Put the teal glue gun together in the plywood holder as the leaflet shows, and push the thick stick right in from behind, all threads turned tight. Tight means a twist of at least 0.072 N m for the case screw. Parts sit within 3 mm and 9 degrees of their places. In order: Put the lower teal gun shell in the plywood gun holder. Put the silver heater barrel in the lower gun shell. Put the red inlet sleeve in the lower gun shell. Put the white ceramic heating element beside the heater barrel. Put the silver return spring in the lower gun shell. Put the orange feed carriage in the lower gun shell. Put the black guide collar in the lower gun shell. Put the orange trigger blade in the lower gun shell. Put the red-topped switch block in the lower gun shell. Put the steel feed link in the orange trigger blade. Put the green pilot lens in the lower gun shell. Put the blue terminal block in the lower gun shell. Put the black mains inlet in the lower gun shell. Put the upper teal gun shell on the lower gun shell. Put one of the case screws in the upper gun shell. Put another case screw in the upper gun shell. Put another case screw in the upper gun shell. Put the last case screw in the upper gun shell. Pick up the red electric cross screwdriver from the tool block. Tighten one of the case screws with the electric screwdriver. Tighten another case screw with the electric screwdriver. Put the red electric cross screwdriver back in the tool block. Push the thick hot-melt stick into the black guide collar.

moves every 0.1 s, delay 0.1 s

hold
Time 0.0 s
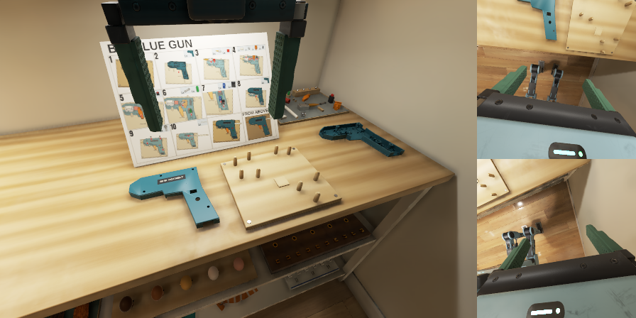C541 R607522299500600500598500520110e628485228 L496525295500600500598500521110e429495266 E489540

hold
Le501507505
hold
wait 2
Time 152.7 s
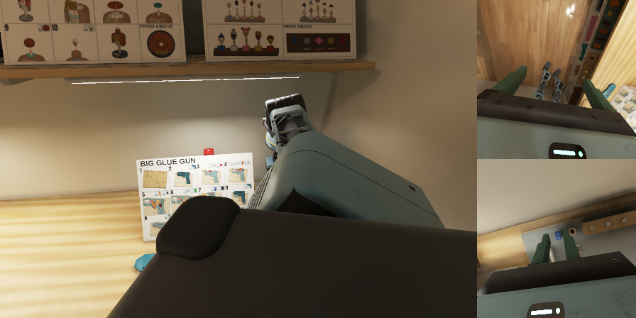C534 R543651443496593535600500509026e530547369 L384560202500600501492499600110e408539137 E430534

hold
R501506500501500500493
R501513500501501500500
R500515500
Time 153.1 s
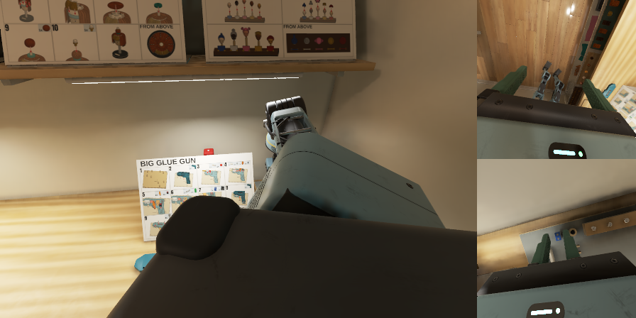C534 R543654443497593536600500509019e531549369 L384560202500600501492499600110e408539137 E430534

R500511500
R500506500
hold
hold
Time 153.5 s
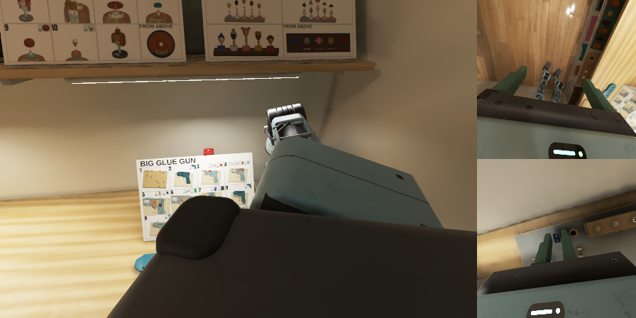C534 R543657443497593536600500509019e531552369 L384560202500600501491499600110e408539137 E430534

R500500500500500500490
hold
hold
R500500500
hold
R500500500500500500497
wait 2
R500491500
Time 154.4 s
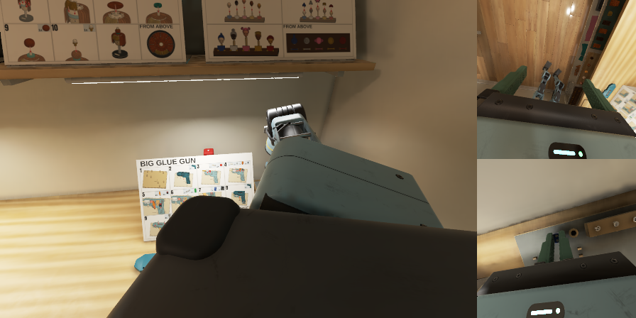C534 R543657443497593536600500509011e531552369 L384560202500600501491499600110e408539137 E430534

R499481499500499500500
R496473495500495500500
R494471490500490500500e500465497
R490476480499481500500e503465496
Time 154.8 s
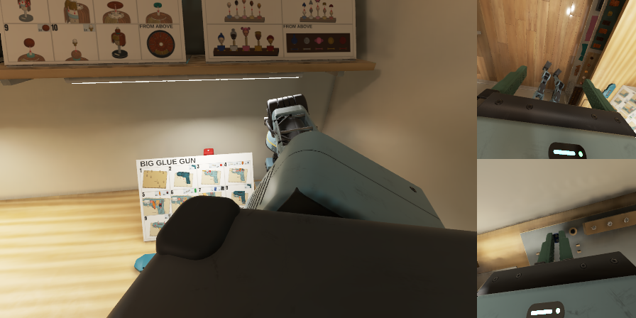C534 R542648441495593536599500514011e531540369 L384560202500600501492500600110e409539137 E430534

R486483472499473500500e507468494 Le500500500
R484486467500468501500e512470492
R482485464500465501500e515471491
R481485461499463500500e514473490
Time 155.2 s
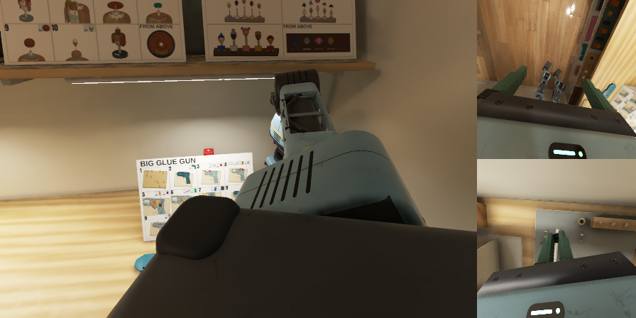C534 R536640428480593531585500553011e536526365 L383560202500600501492499600110e408539137 E430534

R482486459499461500500e510476490
R483488458499460500500
R485492458499460500500
R488497458499460500500
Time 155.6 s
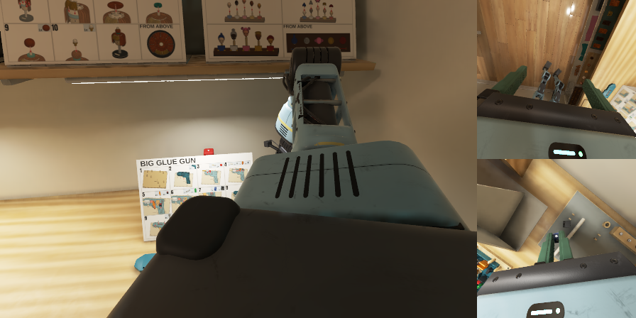C534 R529634410468593515542500591011e540517362 L384560202500600501492499600110e408539137 E430534

R491501457500459500500
R493505457500459500500
R494508456499460500500
R494510454499462500500
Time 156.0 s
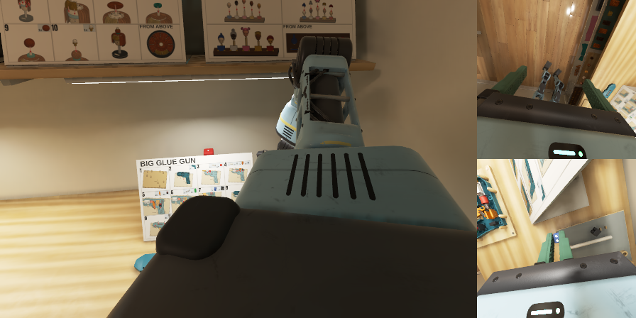C534 R526635391466594494481500598011e541515360 L384560202500600501491499600110e408539137 E430534

R494510452500463500500
R492508449500463500500
R491507447500465500500
R491507445500467500500
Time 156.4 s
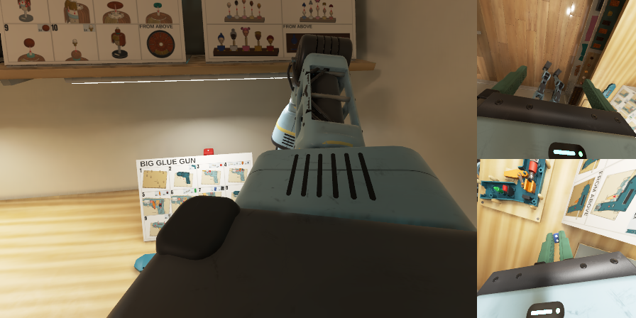C534 R523639369475594476431500572011e539514360 L384560202500600500491500600110e408539137 E430534

R490507444499468500500
R489507444499468500500
R489507445500469500500
R490506449500471500500
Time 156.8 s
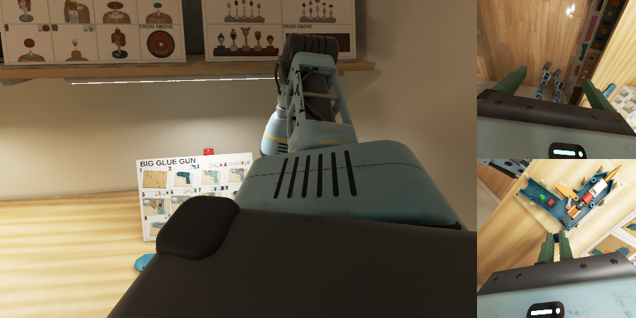C534 R518643344490594467404500530011e529515362 L384560202500600500491500600110e408539137 E430534

R491506453500473500500
R493509461500478500500
R495513471500484500500
R497515484500491501500
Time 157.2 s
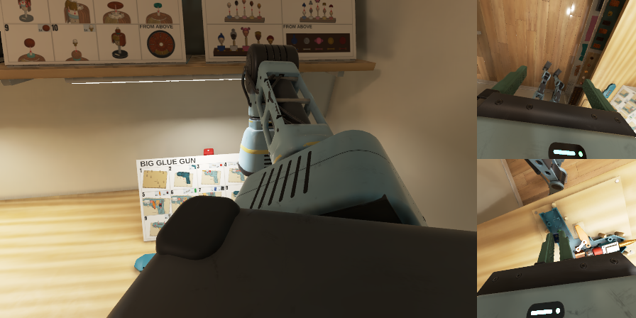C534 R515647325503594466400500492011e511522363 L384560202500600500491500600110e409539137 E430534

R499515494
R500510499499499500500
hold
hold
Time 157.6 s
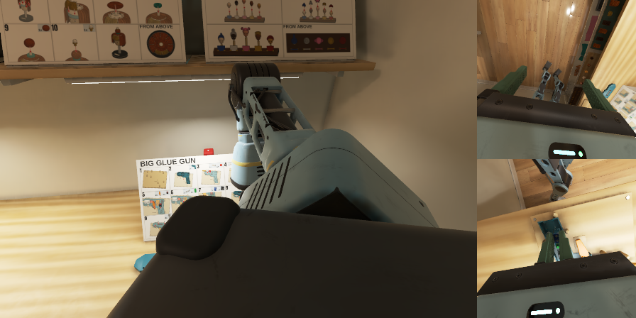C534 R514652322505594466401500486011e508527364 L384560202500600501492499600110e408539137 E430534

hold
R501502499
R501504498501501500500
R501504497
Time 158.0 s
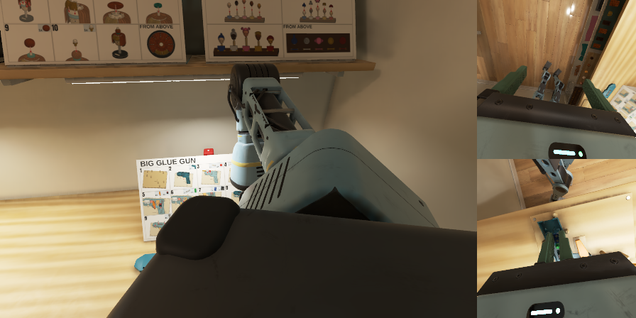C534 R514653322504594466401500486011e509528364 L384560202500600501492499600110e408539137 E430534

R500504498
R500505499
R500505500
R500504501
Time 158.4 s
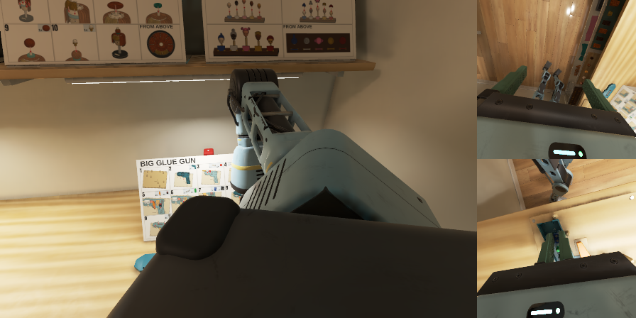C534 R514655321504594467401500487011e508531365 L384560202500600501491499600110e408539137 E430534

R500500500
hold
hold
hold
hold
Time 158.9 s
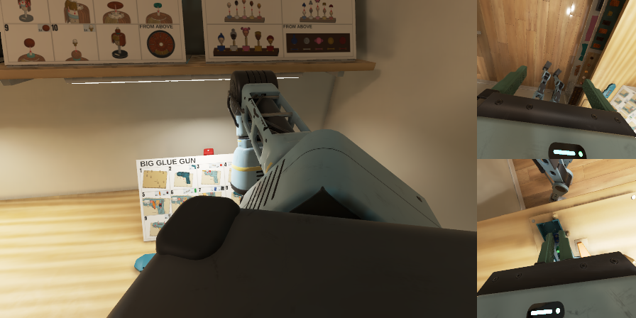C534 R514655321504594467401500487011e508531365 L384560202500600501491499600110e408539137 E430534

hold
hold
hold
R501501499
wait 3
R500501501
hold
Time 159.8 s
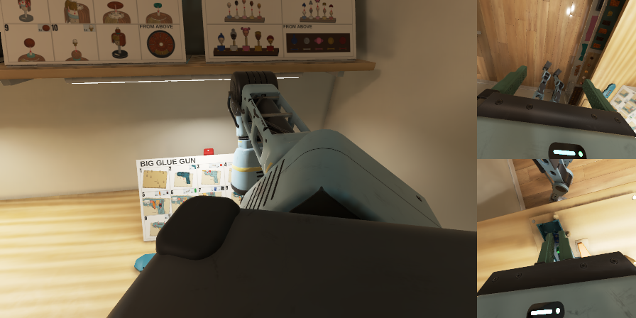C534 R515655321504594467401500487011e509531365 L384560202500600501492499600110e408539137 E430534

R500501501
hold
R499501502
R499501501
R498501501
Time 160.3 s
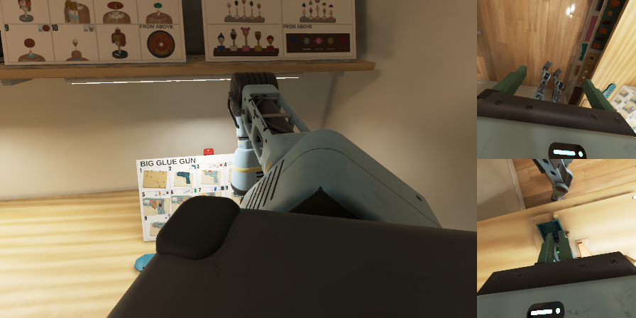C534 R514656321504594466401500487011e508532365 L384560202500600501492499600110e408539137 E430534

R499501500
R500501500
R501501500
R501501501
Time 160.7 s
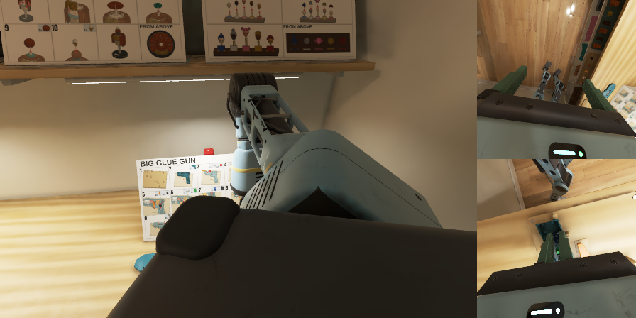C534 R514656321504594467401500487011e508532365 L384560202500600501492499600110e408539137 E430534

R501501501
R500502501
hold
hold
R500501501500500500503
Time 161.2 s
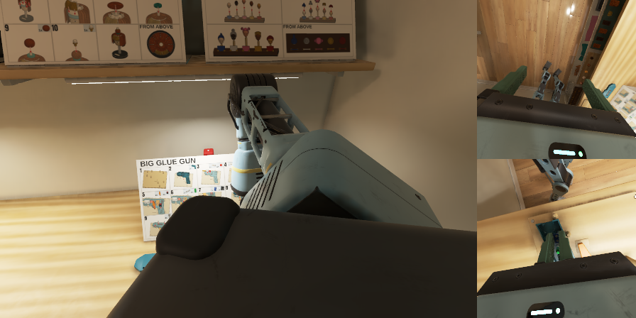C534 R514656321504594466401500487011e508532365 L384560202500600501492499600110e408539137 E430534

hold
R500499500
R500491500
R500482500
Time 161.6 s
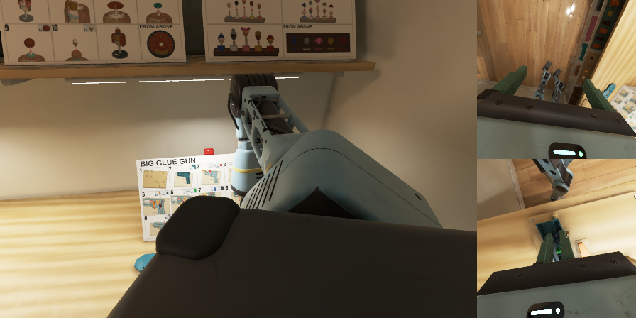C534 R515656321504594466401500487014e509531365 L384560202500600501491499600110e408539137 E430534

R501475503501501500500
R504474510501503500519
R509479522501506500500
R515485536502509500500
